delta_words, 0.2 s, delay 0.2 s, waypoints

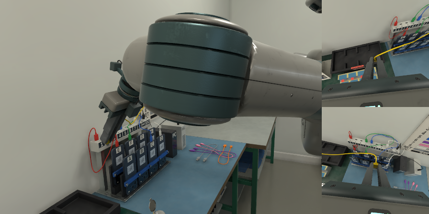R 7 176 1013, -53 81 24, 41 0 91, 16. L -170 225 661, -49 81 33, 56 0 83, 12. Base. Camera 566, -1 21 98, 100 5 0

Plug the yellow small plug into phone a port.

R right 1 away 2 tipaway 0 close 16 L away 1 tipaway 0 close 12 B503526500
